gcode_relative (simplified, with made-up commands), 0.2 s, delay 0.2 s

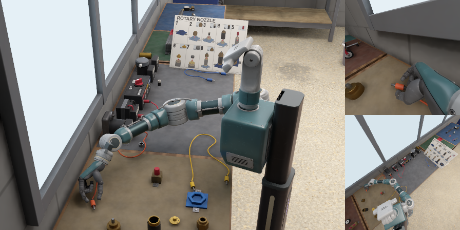R 497 397 28, -48 49 -73, 72 69 -1, 16, tips 15 25 124, 15 69 125, 6 43 74, -10 40 66, -21 40 59. Base. Camera -312 1356 1128, 38 -77 -52, -89 -45 0

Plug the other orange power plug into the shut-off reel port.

G91 G1 X0.1 Y-0.4 Z-3.2 A0.0 B0.0 C0.0 S16.1
